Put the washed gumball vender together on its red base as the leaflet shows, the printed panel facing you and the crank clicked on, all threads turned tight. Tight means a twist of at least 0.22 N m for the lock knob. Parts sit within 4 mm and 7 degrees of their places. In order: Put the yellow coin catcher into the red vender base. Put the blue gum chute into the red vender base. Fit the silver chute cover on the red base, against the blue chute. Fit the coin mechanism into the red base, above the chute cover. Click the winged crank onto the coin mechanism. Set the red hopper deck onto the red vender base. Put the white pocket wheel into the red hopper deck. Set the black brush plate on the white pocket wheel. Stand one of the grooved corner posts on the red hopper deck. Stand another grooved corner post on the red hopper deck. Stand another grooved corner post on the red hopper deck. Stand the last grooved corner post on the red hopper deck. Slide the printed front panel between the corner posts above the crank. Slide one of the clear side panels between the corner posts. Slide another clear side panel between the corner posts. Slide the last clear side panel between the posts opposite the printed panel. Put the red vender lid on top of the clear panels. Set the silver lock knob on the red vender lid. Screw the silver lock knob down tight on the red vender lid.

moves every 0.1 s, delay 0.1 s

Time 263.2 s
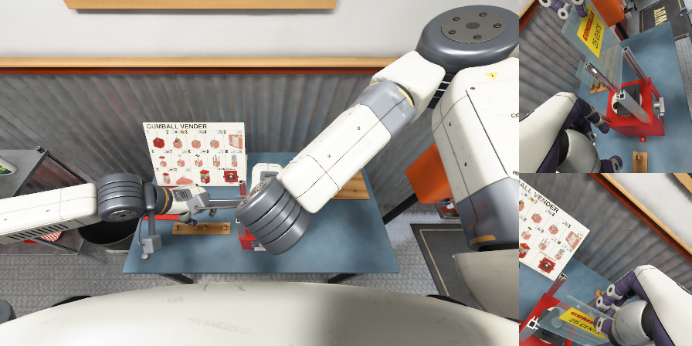C555 R500608309499600509505491599000t515539624i524551626m506553625r490543556l478541551e564539325 L460636306500600500414500449020t515477624i515429625m506456574r490460566l479461559e364572263 E500556

hold
R500501500
R500501500500501500500
R499503500
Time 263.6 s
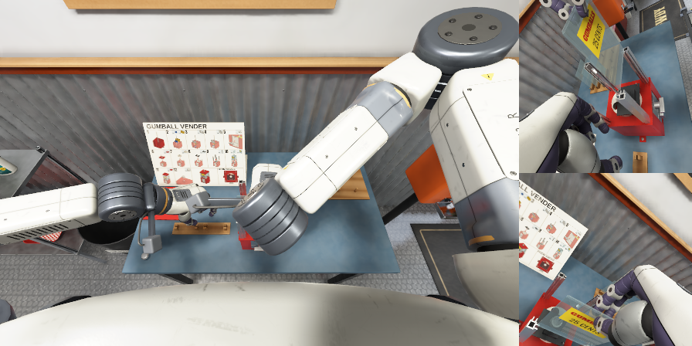C555 R500608309499600509507491599000t515539624i524551626m506553625r490543556l478541551e563540325 L460636306500600500414500449020t515477624i515429625m506456574r490460566l479461559e364572263 E500556

R499503500
R499505500
R500505499
R500505499
